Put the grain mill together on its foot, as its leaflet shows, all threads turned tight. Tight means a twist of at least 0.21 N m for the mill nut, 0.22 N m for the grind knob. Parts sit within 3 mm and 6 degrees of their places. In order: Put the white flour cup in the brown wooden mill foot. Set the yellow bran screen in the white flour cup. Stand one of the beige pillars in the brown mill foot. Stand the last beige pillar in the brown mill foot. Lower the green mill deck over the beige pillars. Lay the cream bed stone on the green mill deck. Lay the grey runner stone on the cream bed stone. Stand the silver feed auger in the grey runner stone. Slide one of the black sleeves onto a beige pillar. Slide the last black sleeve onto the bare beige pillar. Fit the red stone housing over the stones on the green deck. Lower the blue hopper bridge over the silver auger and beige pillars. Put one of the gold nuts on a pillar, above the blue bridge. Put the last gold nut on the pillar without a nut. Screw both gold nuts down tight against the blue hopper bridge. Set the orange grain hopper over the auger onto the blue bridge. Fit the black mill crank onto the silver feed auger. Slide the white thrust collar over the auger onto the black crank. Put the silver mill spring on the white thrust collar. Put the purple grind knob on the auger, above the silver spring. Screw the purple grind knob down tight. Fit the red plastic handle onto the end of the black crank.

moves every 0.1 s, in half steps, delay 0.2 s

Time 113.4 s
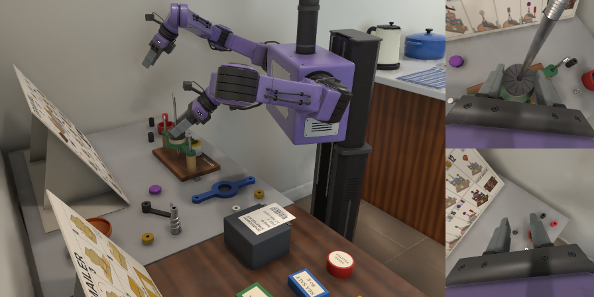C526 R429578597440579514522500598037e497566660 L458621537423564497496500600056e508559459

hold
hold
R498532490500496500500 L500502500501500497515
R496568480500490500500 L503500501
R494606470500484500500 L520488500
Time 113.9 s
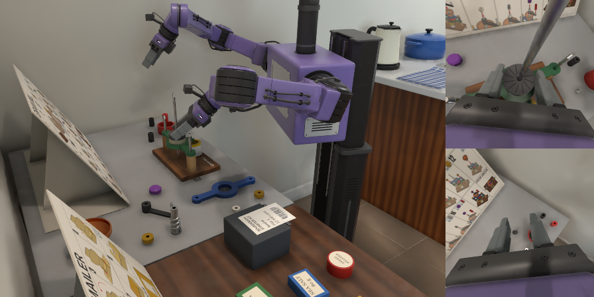C526 R429578597440579514522500598037e497566660 L458622537423564497496500600056e507560459

R492624466500482500500e500556511 L540472502500500500500
R491634465500480500500e499562509 L569452503
R493636464498480501500e497564503 L586436502500500500496
R492636462498480501500e498558501 L585414494
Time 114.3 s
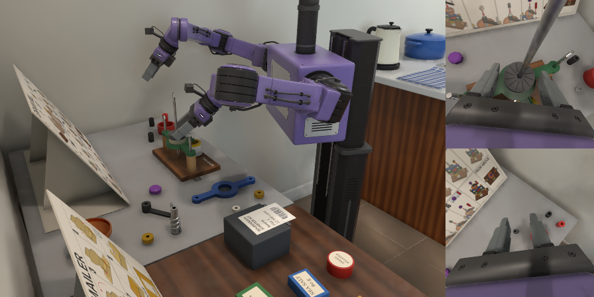C526 R428592593439579510515499599037e497571661 L461621537424565497496500600071e508558459

R492636462498480501500e500556500 L568398481499498498495
R493628464500480500500e498550494 L542388460500498496500e563454444
R493614468500482500500e497544493 L515392435499498494496e574478420
R497594477e498536494 L496422406499500492500e581516395
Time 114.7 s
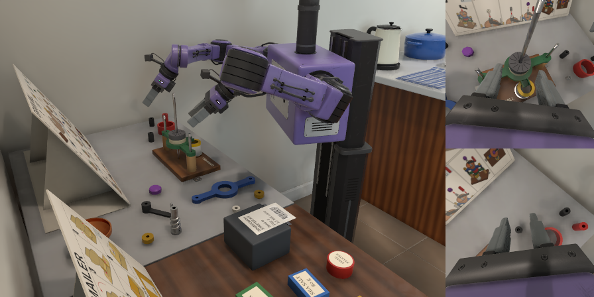C526 R427615587438579503504500600037e496581661 L474608536424565497496500600062e513549457

R498570486 L488454381499500492496e591544382
R499544494500496500500 L485482365499500492500e599568381
L485494360501498493496e609578390
L485500358499498494500e615580407
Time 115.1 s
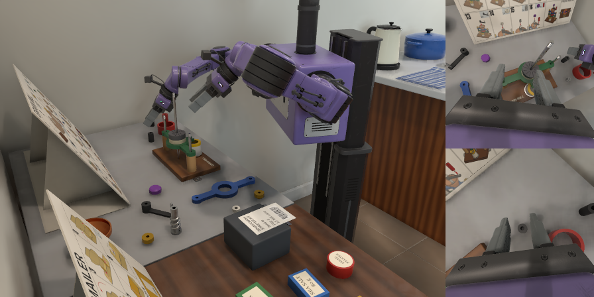C526 R426632583439579498497500600037e496588660 L475594523426568497496500600054e526548442

L485500360499498494496
L485502360499498494500
L485500360499500494496
L485502358499500494500
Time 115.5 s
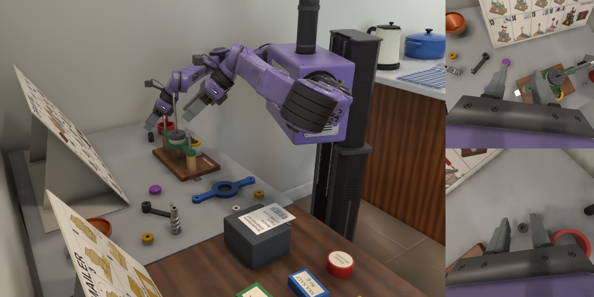C526 R426635583439579497495500600037e496589660 L473593500429571497496500600046e545561425

L485502358499500494496
L485504358499498492500
R500500500 L486508362499498492497
L487528368499498492500
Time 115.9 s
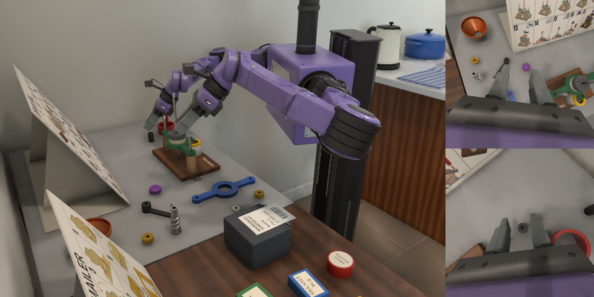C526 R426634583439579497495500600037e496589660 L470593477432573498496499600038e564571418

L488554381499500494500
L490588406499500494500
L495610433499500494500
L499618457499500494500
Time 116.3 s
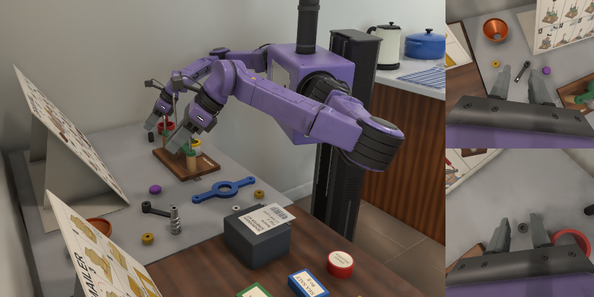C526 R426634583439579497495500600037e496589660 L467597455435576497496500600035e574577418

L500612474499498494500
L500592485
L501570493
L501542497
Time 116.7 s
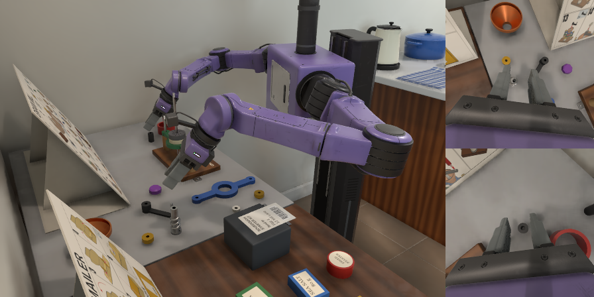C526 R426635583439579497495500600037e496589660 L467616445438579498496500600035e579581418

hold
hold
hold
hold
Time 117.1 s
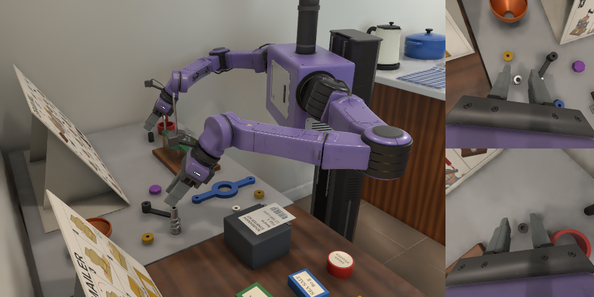C526 R426635583439579497495500600037e496589660 L467625444439579497495500600035e580582418

L500522500500502500500
L499544503
L499558503
L498552501
L500534500
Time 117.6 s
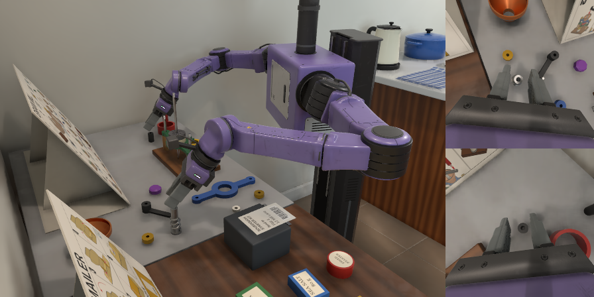C526 R426634583438579497495500600037e496589660 L467628445439579497496500600035e580582418

hold
hold
L500500500500500500466
L500500500
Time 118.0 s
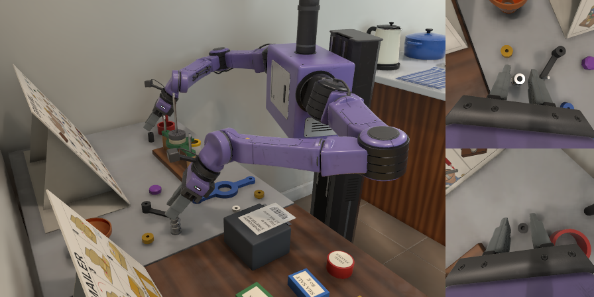C526 R426635583439579497495500600037e496589660 L466635445439579497496500600035e579582418

hold
hold
hold
hold
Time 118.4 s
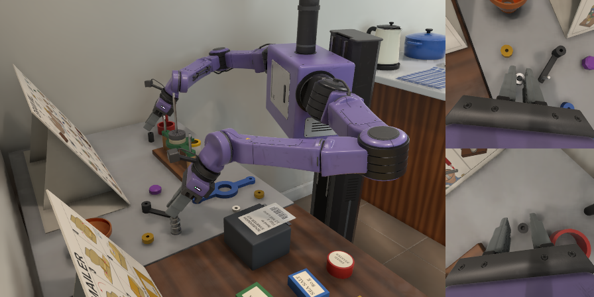C526 R426635583439579497495500600037e496589660 L466635445439579497496500600017e579582418

L500476500
L501450502
L500414504
L500396515
L500392541500504500500
L500400572500506500500
